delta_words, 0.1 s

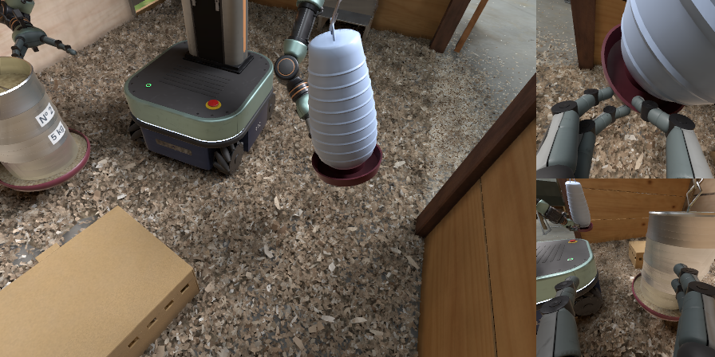R -647 498 873, 68 19 -71, -71 -6 -70, 126, tips 0 -75 146, 12 74 147, -12 74 147. L 205 563 617, 54 49 -68, -66 -26 -71, 12, tips 0 17 144, 12 -24 146, -12 0 141. Camera 825, 4 76 65, 100 -6 0

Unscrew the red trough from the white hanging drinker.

R right 0 tipaway 0 L right 13 near 2 tipnear 1 cw 11 tipright 2 close 12t500484492i500507502m500513492
